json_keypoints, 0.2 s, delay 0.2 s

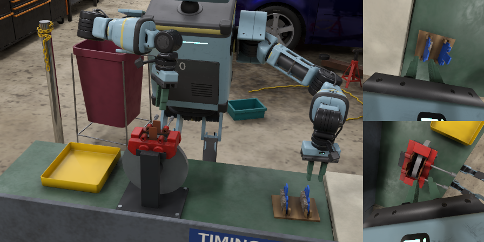R 498 -17 338, 14 -8 -99, -82 -57 -7, 24. L 506 502 138, -1 -1 -100, 9 -100 1, 26. Base. Camera 1724 270 932, -87 -15 -46, -19 98 2
{"right": {"points": [481.3, -6.9, 456.5, 516.6, -4.0, 339.8, 480.2, -29.3, 336.6]}, "left": {"points": [507.2, 502.8, 258.1, 508.2, 478.7, 138.3, 504.1, 524.8, 137.9]}, "base": [0.0, 0.0, 0.000]}

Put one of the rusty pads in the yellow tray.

{"right": {"points": [521.7, -15.2, 454.3, 551.6, -14.8, 335.9, 509.3, -28.6, 333.6]}, "left": {"points": [507.2, 502.7, 257.9, 508.1, 478.6, 138.1, 504.0, 524.7, 137.7]}, "base": [-0.2, 0.0, 0.000]}
